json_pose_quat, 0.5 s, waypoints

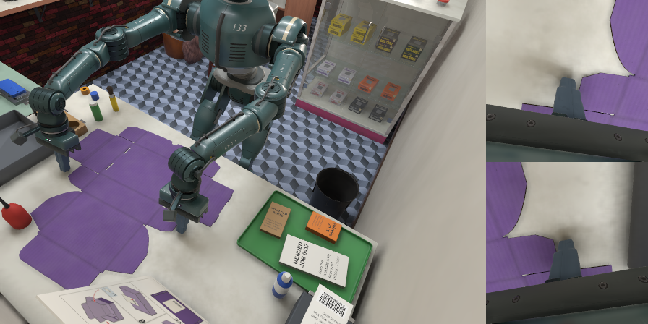R 696 -197 820, 21 1 -98, 1 -100 -1, 0. L 694 207 816, 21 0 -98, 0 -100 0, 0. Base. Camera 977 467 1495, -62 -25 -74, -45 89 8
{"right": {"position": [0.696, -0.197, 0.820], "rotation": [0.006, -0.994, -0.006, -0.107], "gripper": 0.000}, "left": {"position": [0.694, 0.207, 0.816], "rotation": [0.001, 0.994, 0.000, 0.108], "gripper": 0.000}, "base": [0.000, 0.000, 0.000]}

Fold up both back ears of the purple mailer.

{"right": {"position": [0.697, -0.194, 0.807], "rotation": [0.005, -0.994, -0.004, -0.109]}, "left": {"position": [0.693, 0.205, 0.806], "rotation": [0.001, 0.994, 0.000, 0.109]}}
